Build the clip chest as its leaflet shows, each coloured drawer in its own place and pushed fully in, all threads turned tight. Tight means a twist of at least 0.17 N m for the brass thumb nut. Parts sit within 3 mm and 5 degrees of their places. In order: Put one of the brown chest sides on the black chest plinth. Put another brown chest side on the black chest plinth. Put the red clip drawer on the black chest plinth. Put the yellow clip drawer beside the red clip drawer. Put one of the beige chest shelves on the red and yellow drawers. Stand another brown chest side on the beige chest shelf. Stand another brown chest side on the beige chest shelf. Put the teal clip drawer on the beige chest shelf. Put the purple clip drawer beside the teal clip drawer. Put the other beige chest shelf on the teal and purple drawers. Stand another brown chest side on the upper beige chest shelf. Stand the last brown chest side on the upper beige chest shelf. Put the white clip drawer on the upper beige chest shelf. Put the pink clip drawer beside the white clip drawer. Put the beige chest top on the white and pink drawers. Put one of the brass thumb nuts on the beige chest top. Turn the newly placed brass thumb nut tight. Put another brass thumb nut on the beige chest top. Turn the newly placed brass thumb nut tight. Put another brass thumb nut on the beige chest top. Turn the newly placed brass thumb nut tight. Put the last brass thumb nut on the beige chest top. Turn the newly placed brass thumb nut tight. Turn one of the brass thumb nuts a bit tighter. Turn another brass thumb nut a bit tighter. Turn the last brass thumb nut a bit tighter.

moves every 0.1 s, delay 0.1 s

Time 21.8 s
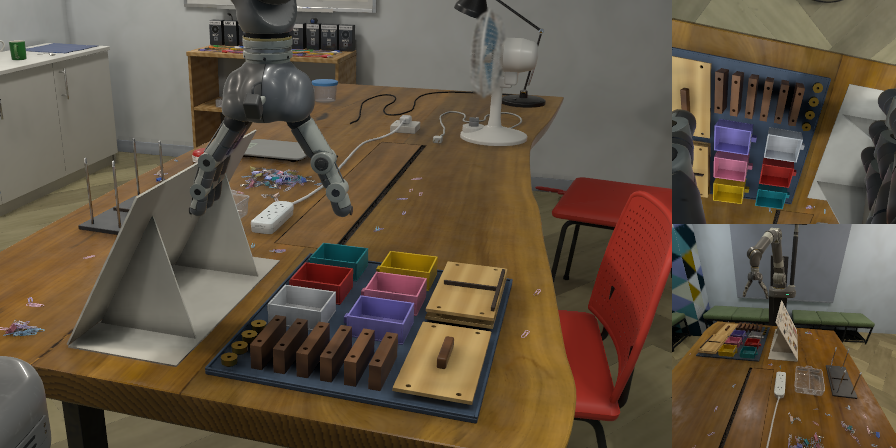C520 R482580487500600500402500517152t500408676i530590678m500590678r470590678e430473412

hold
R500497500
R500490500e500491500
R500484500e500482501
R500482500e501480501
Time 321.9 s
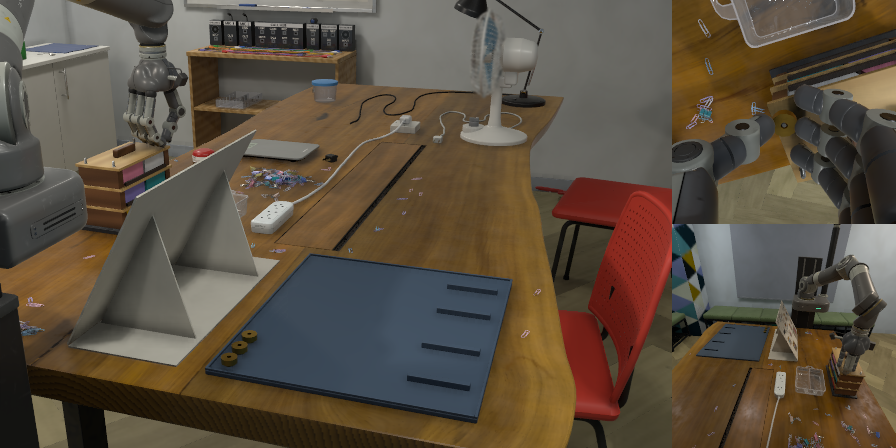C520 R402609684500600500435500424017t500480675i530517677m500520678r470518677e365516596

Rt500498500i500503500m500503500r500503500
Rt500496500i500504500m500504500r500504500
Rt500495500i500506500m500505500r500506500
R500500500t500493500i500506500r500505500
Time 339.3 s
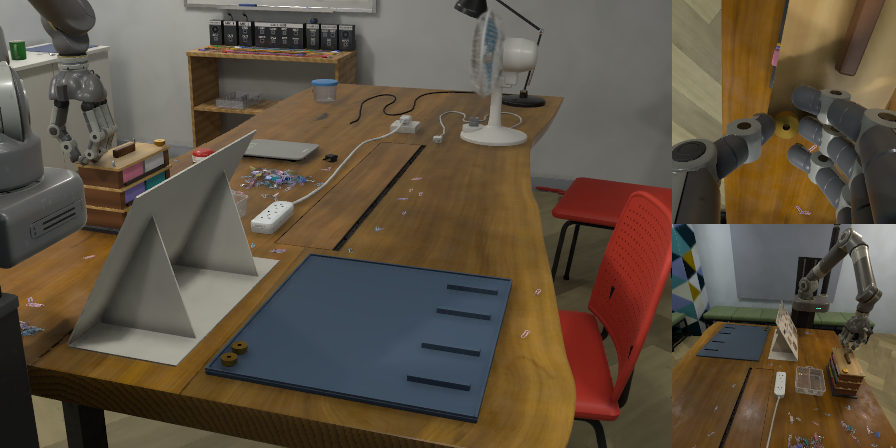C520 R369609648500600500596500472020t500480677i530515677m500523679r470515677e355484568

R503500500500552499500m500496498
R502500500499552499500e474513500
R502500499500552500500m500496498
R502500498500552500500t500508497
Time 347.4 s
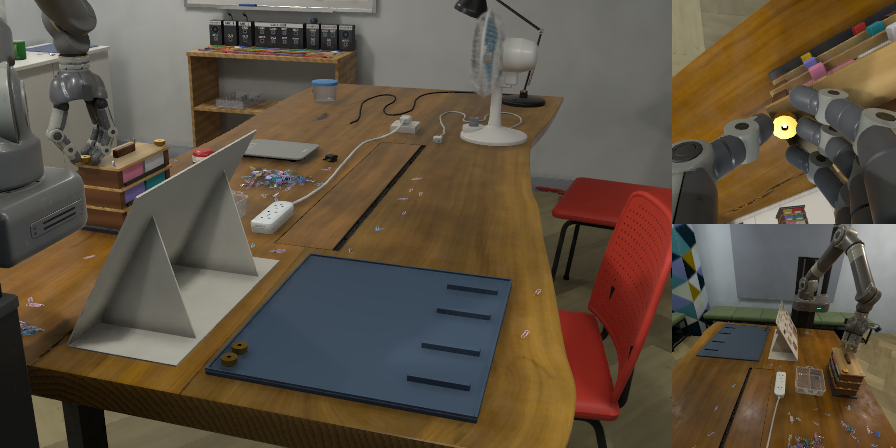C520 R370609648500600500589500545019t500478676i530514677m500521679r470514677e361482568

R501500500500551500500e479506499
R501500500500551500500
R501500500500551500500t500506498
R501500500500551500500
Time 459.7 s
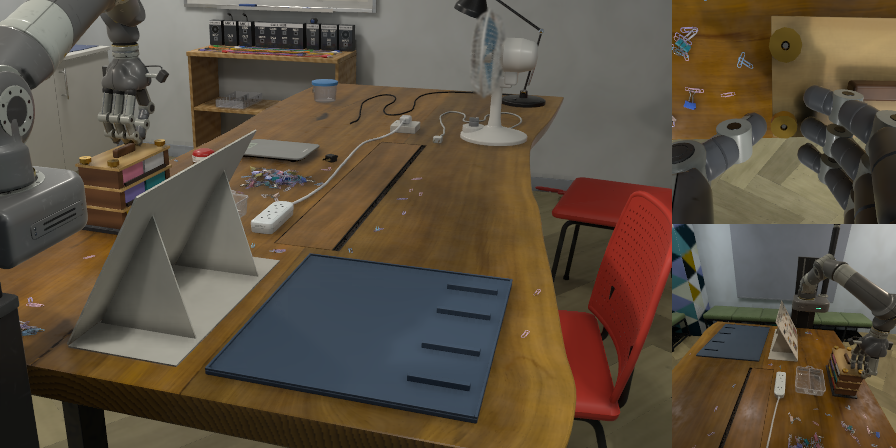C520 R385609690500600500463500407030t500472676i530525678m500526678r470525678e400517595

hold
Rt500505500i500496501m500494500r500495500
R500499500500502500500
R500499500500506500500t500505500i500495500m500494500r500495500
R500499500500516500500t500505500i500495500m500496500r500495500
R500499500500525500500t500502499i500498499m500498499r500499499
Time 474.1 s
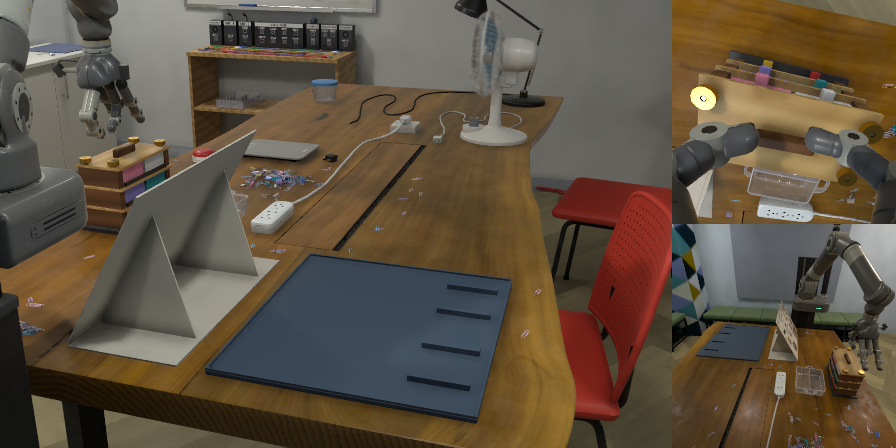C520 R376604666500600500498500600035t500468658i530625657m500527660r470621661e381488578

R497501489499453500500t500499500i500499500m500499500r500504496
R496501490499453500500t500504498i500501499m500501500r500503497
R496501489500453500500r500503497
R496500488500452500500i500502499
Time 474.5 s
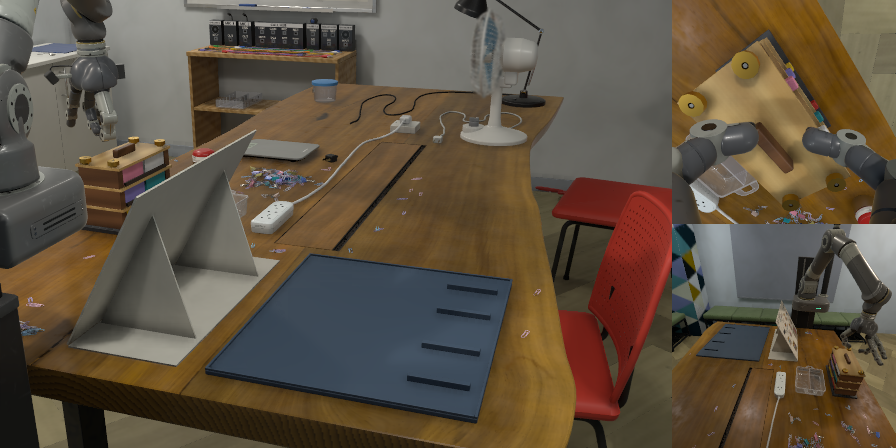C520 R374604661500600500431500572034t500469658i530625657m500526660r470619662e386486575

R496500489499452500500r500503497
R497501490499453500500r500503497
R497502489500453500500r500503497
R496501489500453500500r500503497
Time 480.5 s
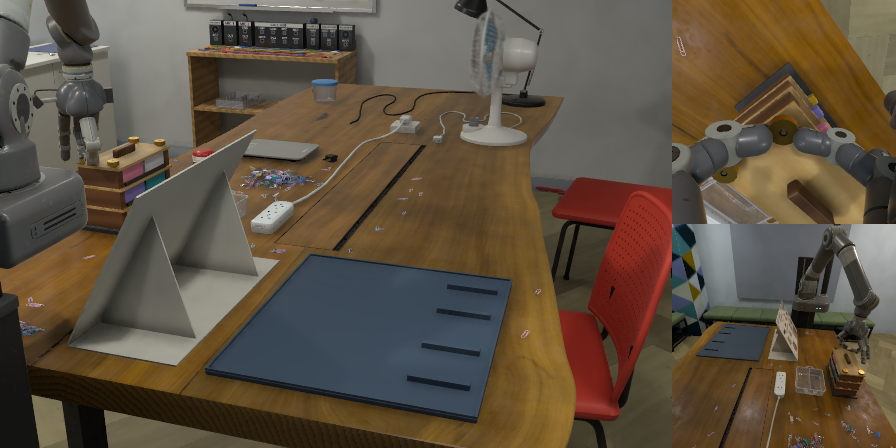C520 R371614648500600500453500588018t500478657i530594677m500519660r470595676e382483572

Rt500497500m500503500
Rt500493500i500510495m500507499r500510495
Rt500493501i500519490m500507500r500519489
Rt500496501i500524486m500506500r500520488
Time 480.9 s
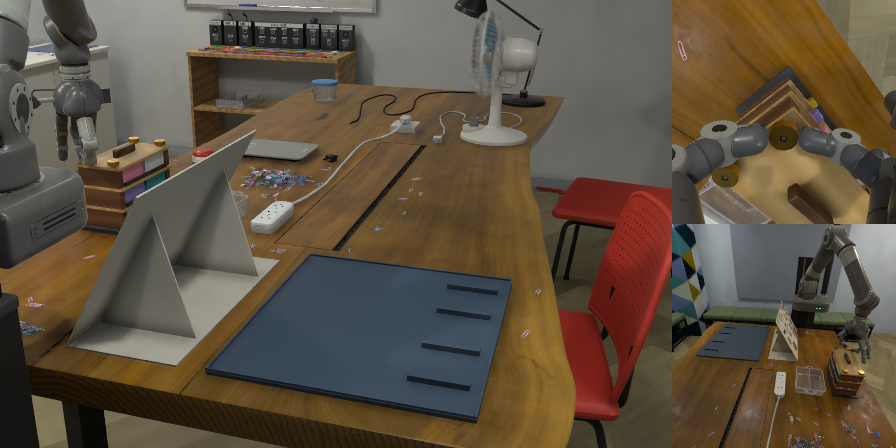C520 R369614648500600500453500588027t500473657i530599675m500524660r470599674e382483572

Ri500516489m500502501r500519487
Ri500510492
Ri500508493r500509493
hold
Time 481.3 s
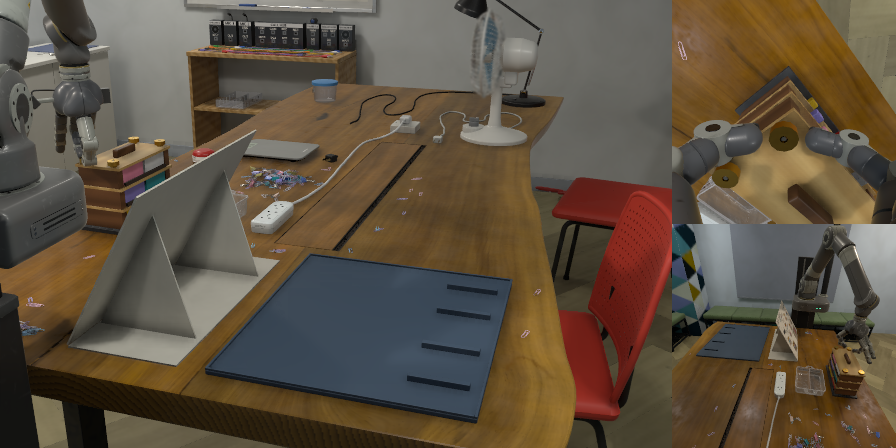C520 R369614648500600500453500588034t500470658i530619662m500527660r470621660e382483572

R500500500500495500500
R500500500500488500500i500502498
R500500500500479500500r500501499
R500500500500470500500
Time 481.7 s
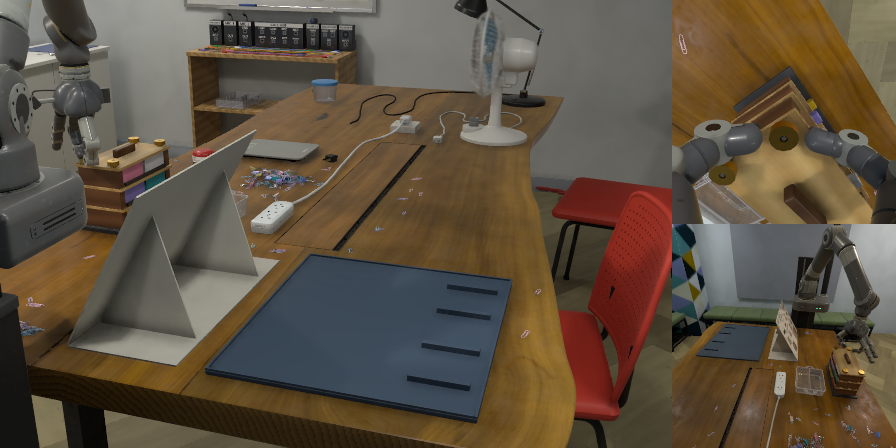C520 R370614648500600500442500581034t500470658i530624657m500527660r470624658e384483572

R501500500500463500500
R500500500500458500500
R500500500500456500500
R503501502500455500500
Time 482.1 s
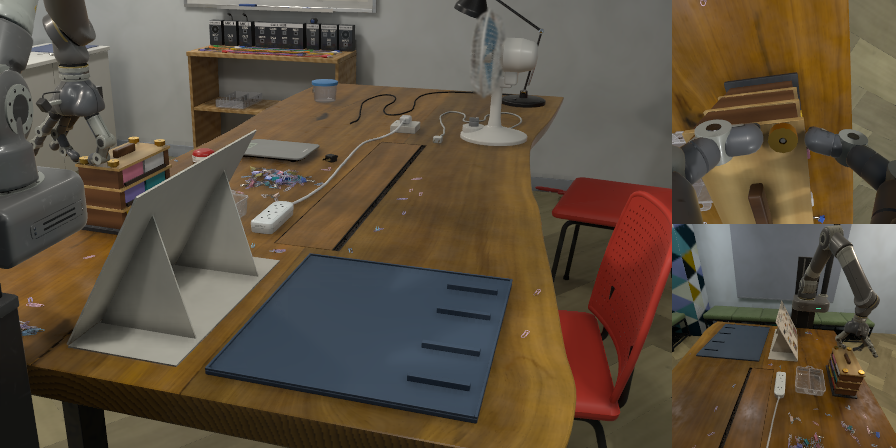C520 R369614647500600500410500543033t500471658i530624657m500527660r470624657e387483572

R503502501500455501500
R500500500500455501500
R499500500500456500500
R500500501500456500500
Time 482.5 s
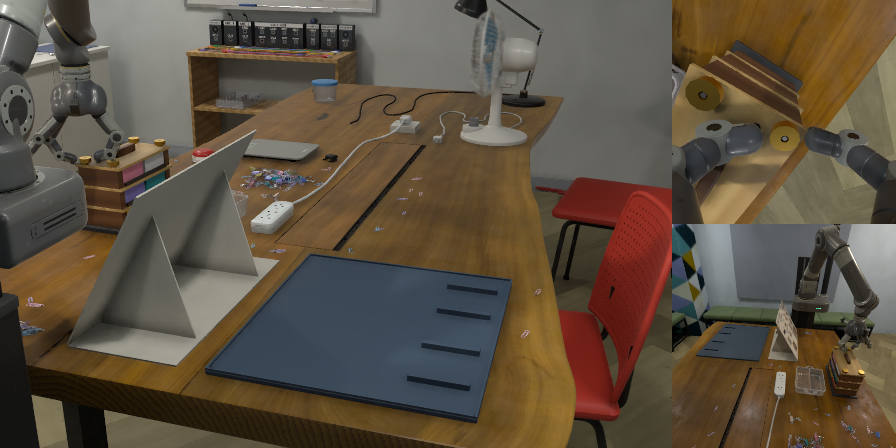C520 R370614648500600500403500475033t500471658i530624657m500527660r470625657e394485573

R501500500500456500500
R501500500500456500500
R500501502500463500500
R500501501499475500500
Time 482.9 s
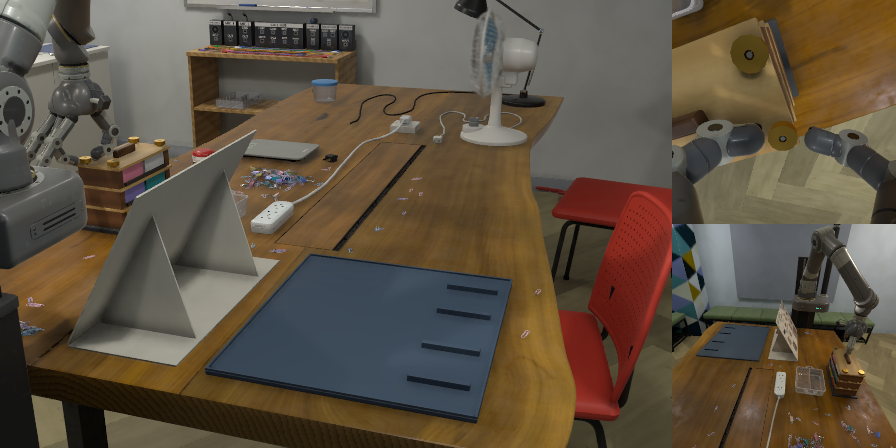C520 R370614647500600500441501419032t500471658i530624657m500527660r470625657e400486574

R500499499500487500500
hold
hold
R500500500t500505500m500495500
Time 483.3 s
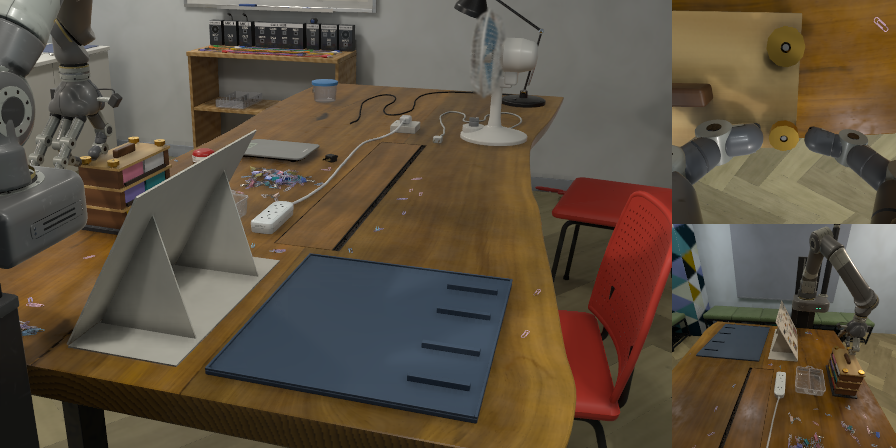C520 R370614648500600500463500407033t500471658i530624657m500527660r470625657e402487574

R500500500500500500500
Rm500495500
R500500500t500503500m500495500
Rt500503500m500495500
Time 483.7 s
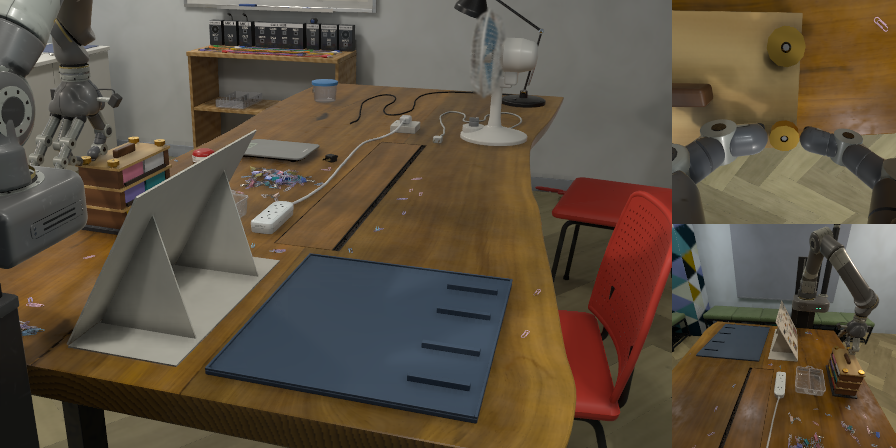C520 R370614648500600500463500407024t500475658i530624657m500523660r470625657e402487574

Rm500499500
Rt500500499
Rt500504497i500497503m500489495r500497503
Rt500510494i500494505m500480489r500493506
Rt500514492i500493506m500474484
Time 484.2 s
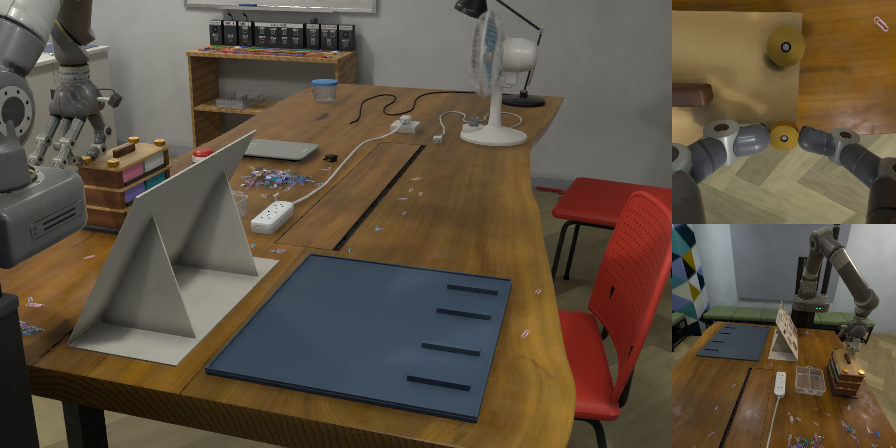C520 R370614648500600500463500407020t500477657i530623658m500520660r470624658e402487574

R500499501500502500500i500492506m500476486r500492506
R500499501500508500500t500514493i500492506m500476486r500492506
R501499501500516500500i500492506r500492506
R501499501500526500500i500492505m500476486r500492505
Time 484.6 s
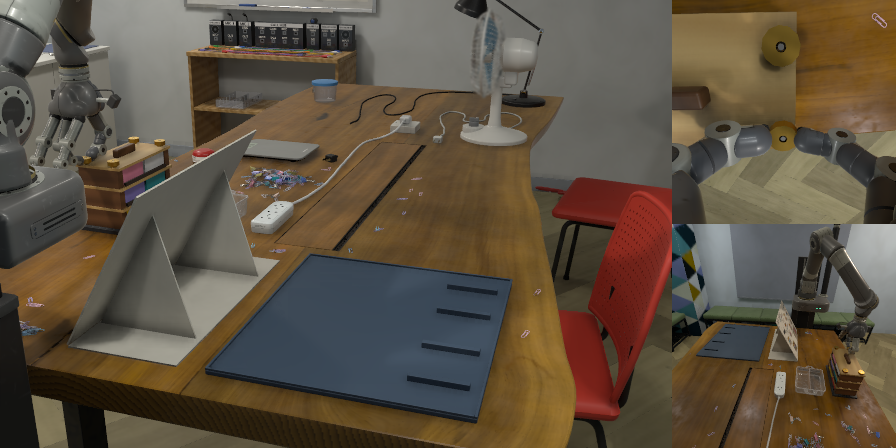C520 R369614647500600500457500410017t500478656i530615664m500518659r470615664e401487574

R500499501500534500500i500492505r500492505
R500499501500540500500i500492505r500492505
R501500500500544500500i500492505r500492505
R502500499500546500500i500492505r500492505
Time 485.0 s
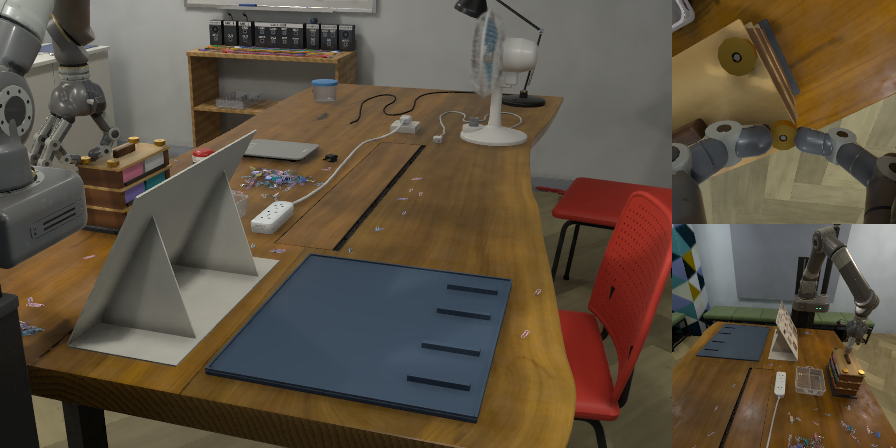C520 R369614648500600501415500447016t500478657i530605671m500518659r470605671e395485574

R502500496499546500500i500493504r500494503
R502500495499546500500
R501501496500546500500
R501501497500546501500t500514492r500498501
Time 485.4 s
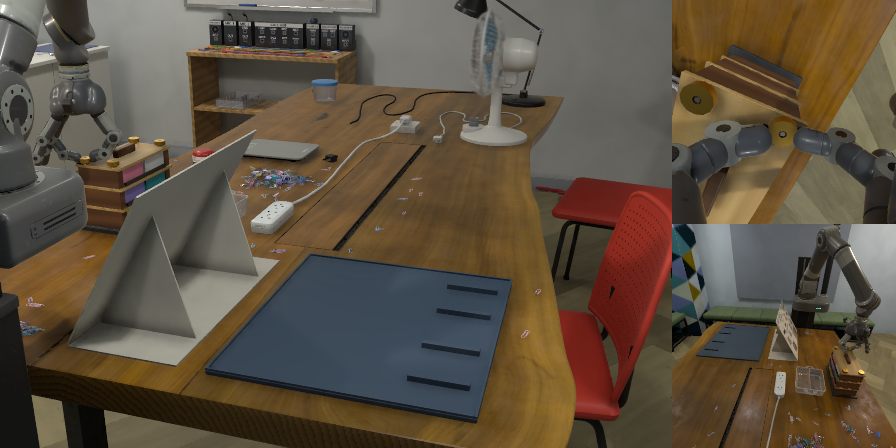C520 R370614649501600500401501513017t500478657i530598676m500518660r470598675e389484573

R500501495500546501500
R499501494500546500500
R498501495500543500500
R498501497500532501500
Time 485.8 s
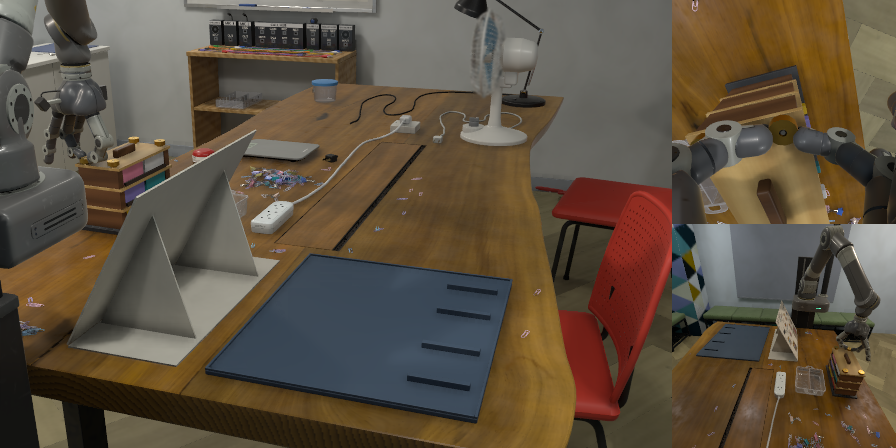C520 R370614648501600500432501573017t500478657i530597676m500518660r470596676e384483572

R498501497500520501500
R496501497500509501500
hold
hold
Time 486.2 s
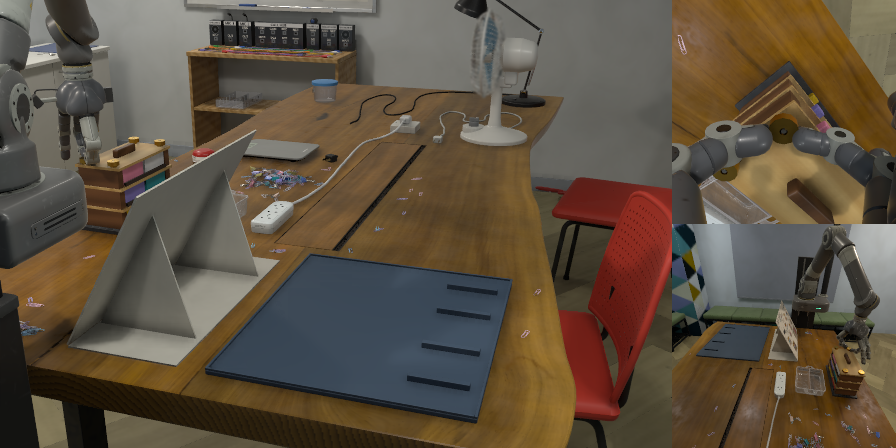C520 R371614648500600500452500588015t500478657i530597676m500517660r470596676e383483572

R500500500500500500500
hold
hold
hold
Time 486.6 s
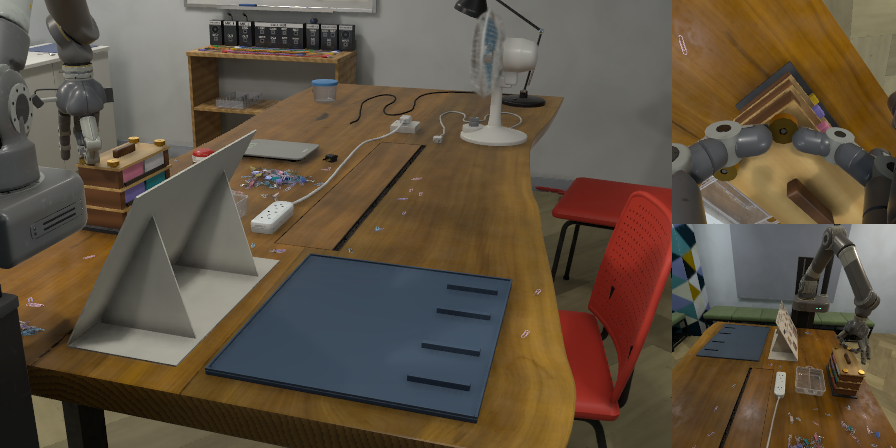C520 R371614649500600499452501588015t500478657i530597676m500517660r470596676e383483573

R499500499t500511495m500481489
R497500498t500504498m500492496
R495500497501501500500t500499500m500500501
R495501496t500498500m500502500
Rt500497500m500503500
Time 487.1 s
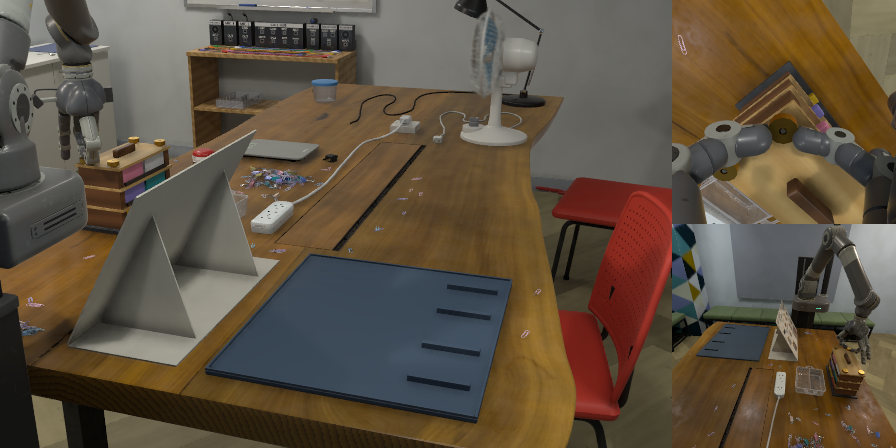C520 R371614648501600500453500588017t500477657i530597676m500518661r470596676e382483572

R496501498500500501500t500496500m500503499
R498501499t500492500i500512493m500508499r500513493
Rt500492501i500520488m500508499r500520488
Rt500496501i500520487m500506500r500520487
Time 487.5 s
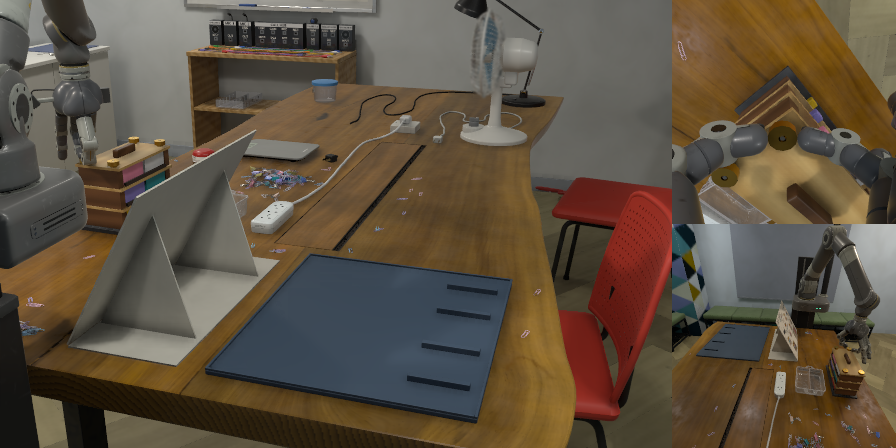C520 R369614648500600500453500588028t500472657i530602673m500524660r470602674e382483572

Rt500500501i500514490m500501500r500517488
R501500500i500506495r500511491
Rr500507494
R500499500500499500500i500505496r500504497
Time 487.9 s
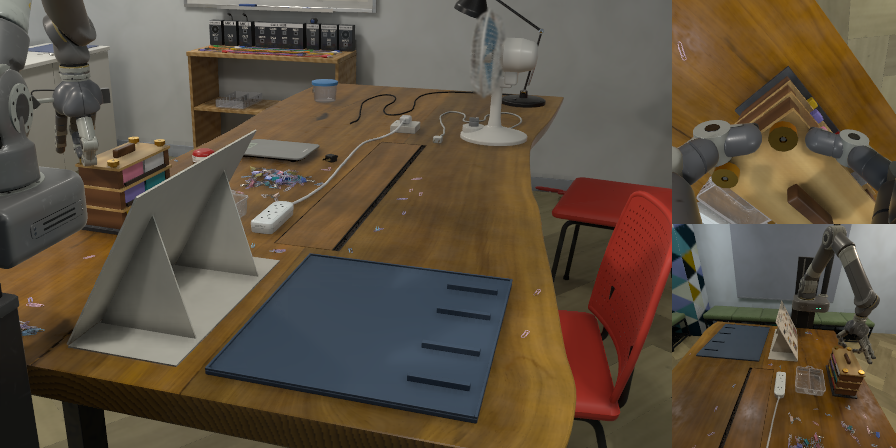C520 R370614648500600500453500588033t500470658i530617664m500527660r470622660e383483572

R500500500500493500500i500505496
R500500500500485500500i500505496
R500501500500476500500i500505495
R500500500500468500500
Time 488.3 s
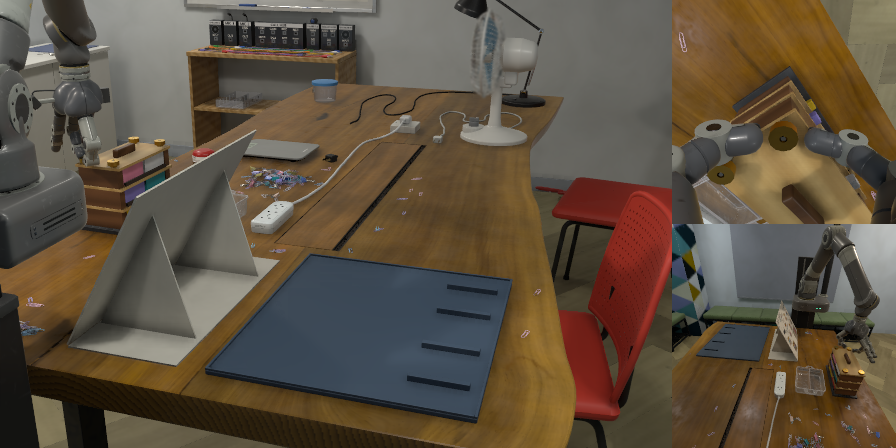C520 R369614648500600500439500579033t500471658i530622660m500527660r470624657e384483572

R500500500500461500500
R500500500500457500500
R501500500500456500500
R503501501500456500500
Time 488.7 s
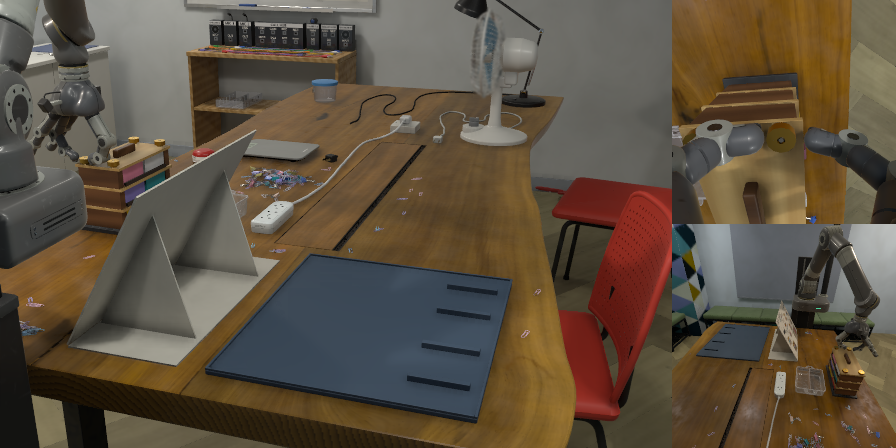C520 R369614647500600500407500538032t500472657i530624657m500527660r470624657e388483573

R502501501500456501500
R500500500500455500500
R499500500500455500500
R500500500500456500500
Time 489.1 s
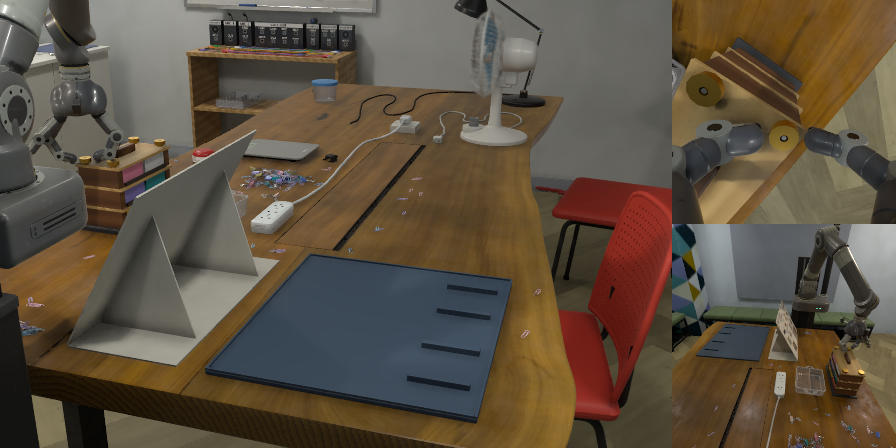C520 R369614648500600500408500461032t500471658i530625657m500527660r470624657e396485574

R501500500500456500500
R500500501500457500500
R500501501499467500500
R500500500499479500500
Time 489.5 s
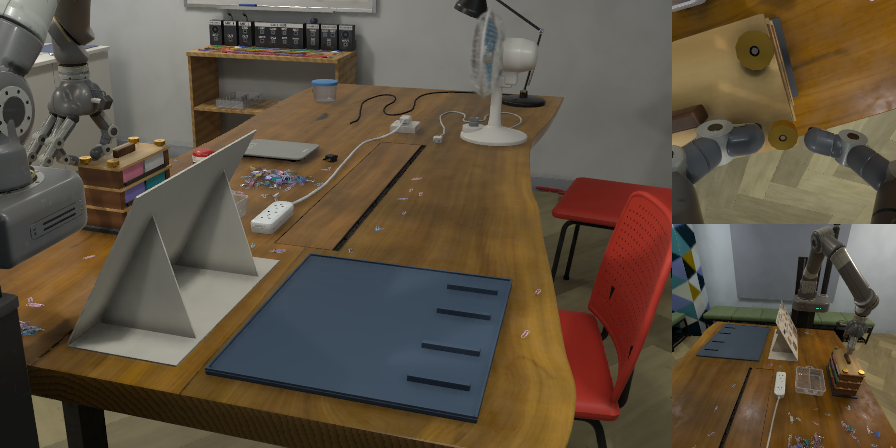C520 R370614648500600500445501416032t500472658i530625657m500527660r470624657e400487574

R500499499500490501500
R500500500
R500500500500500500500
R499500500
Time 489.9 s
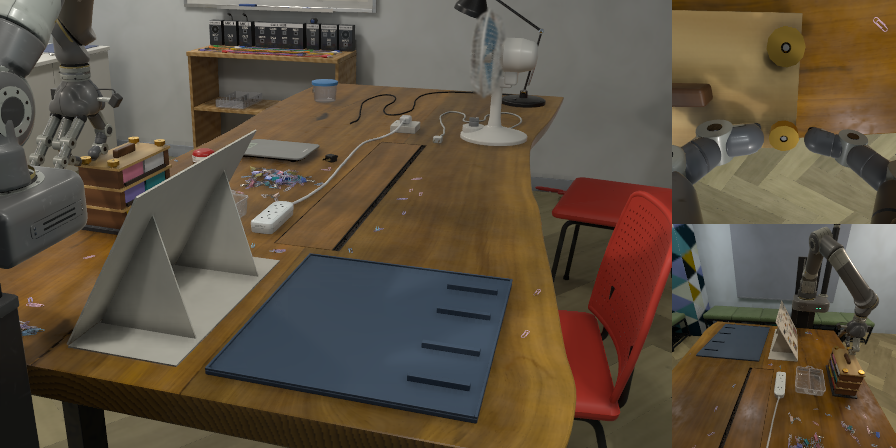C520 R370614648500600500463500407032t500471658i530625657m500527660r470624657e402488574

Rt500503500m500497500
Rt500505500m500495500
hold
Rt500504500m500495500
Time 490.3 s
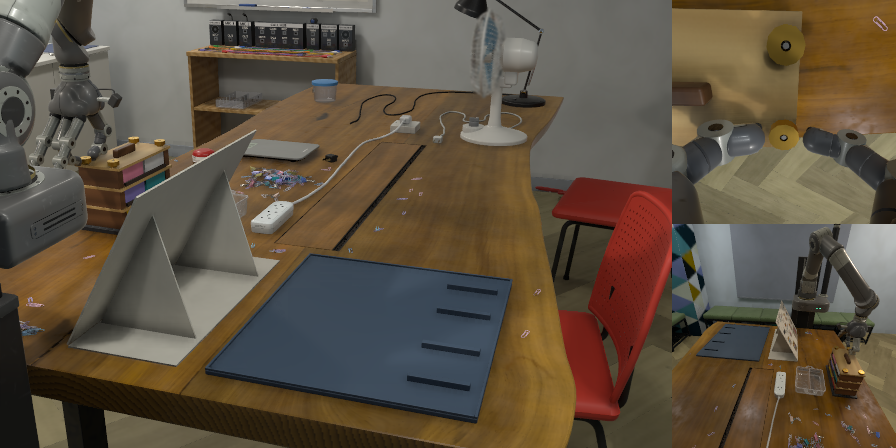C520 R369614648500600500463500407027t500474658i530625657m500524660r470624657e402488574

Rt500503500m500495500
hold
Rt500500499i500499501m500497499
Rt500506496i500496504m500488494r500497503
Rt500512493i500493506m500480488r500493506
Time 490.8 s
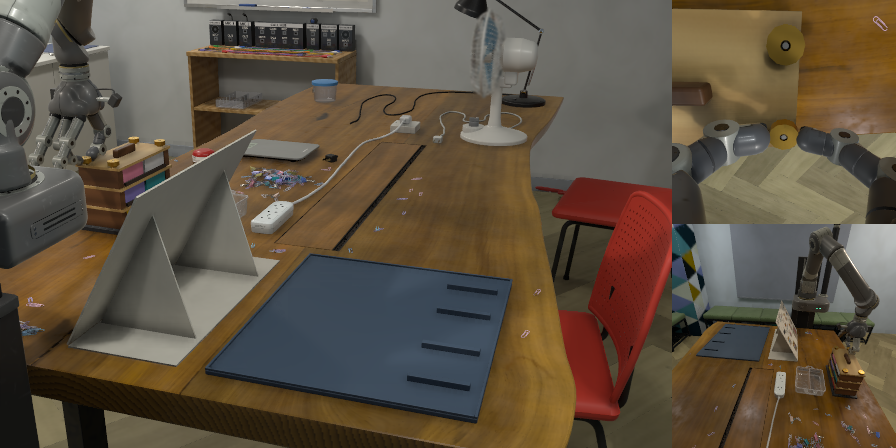C520 R369614648500600500463500407021t500476658i530624657m500520660r470624657e402488574

Rt500514492i500493506m500477486r500493506
R501499500500501500500t500515493i500492506m500476487r500492506
R501499500500507500500i500492506r500492506
R500499500500515500500i500492506r500492506
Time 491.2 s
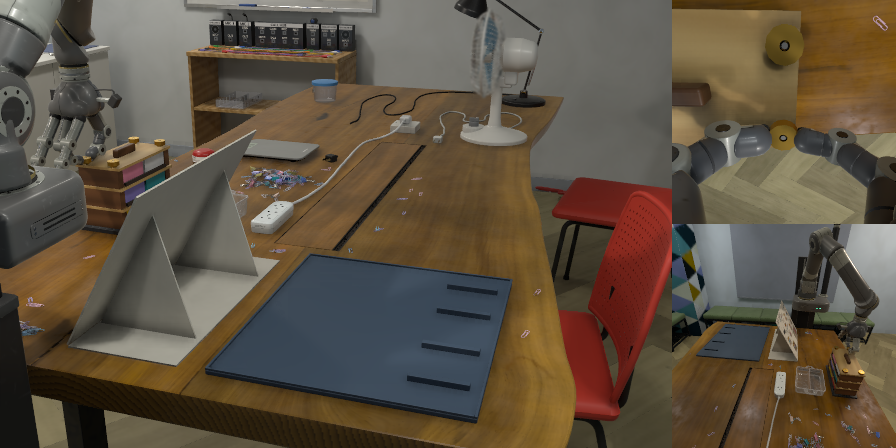C520 R369614648500600500461500408017t500478657i530616664m500518659r470616664e402487574

R500500500500524500500i500492505r500492505
R500500500500532500500i500492505m500477486r500492505
R500500500500539500500i500492505r500494504
R501500500500543500500i500492505r500493504
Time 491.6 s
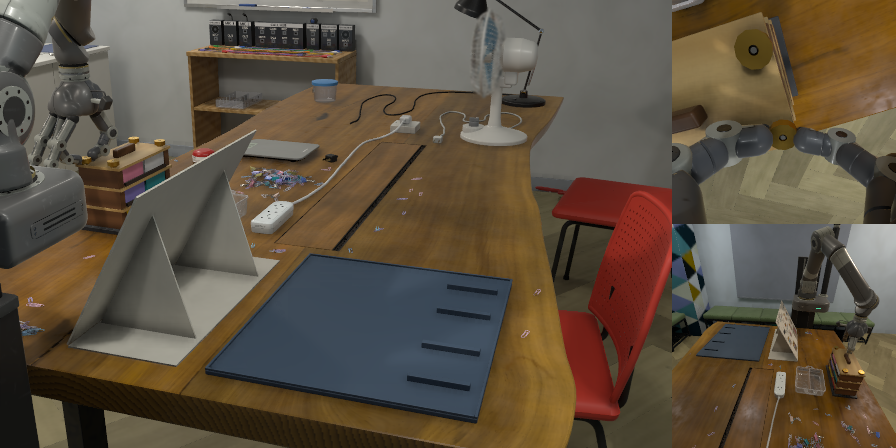C520 R369614648500600500427500431016t500478657i530607670m500518659r470606671e398486574

R501500499499545500500i500492504
R503500496499546500500r500497501
R503500494500546500500i500496502r500497501
R502500495500546500500i500496502r500497501
